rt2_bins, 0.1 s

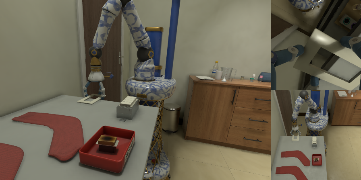R 277 -232 10, 0 0 -100, 100 7 0, 82, tips 0 -32 145, 51 26 147, -51 26 147. Base. Camera 947 236 264, -92 -30 -26, -32 94 4

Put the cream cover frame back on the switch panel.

0 128 128 135 128 128 128 134 128 128 128 128 128 128 128 128 128 128 128 128
